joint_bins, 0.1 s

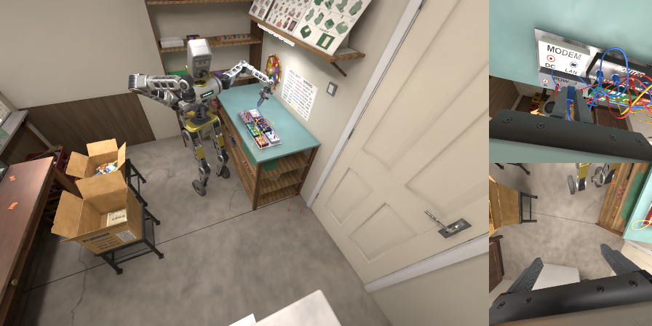R joints -15 135 38 98 -45 97 -147, 370 -283 1263, 0 0 -100, 0 100 0, 110. L joints 77 112 -99 91 -63 91 43, 163 530 956, -17 -48 -86, 94 -35 1, 14. Torso joints 464. Base. Camera 1193 -726 1882, -47 49 -73, 71 71 2

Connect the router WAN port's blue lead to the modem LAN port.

128 128 128 128 128 128 128 255 124 115 112 114 141 123 114 0 128 128 128 128
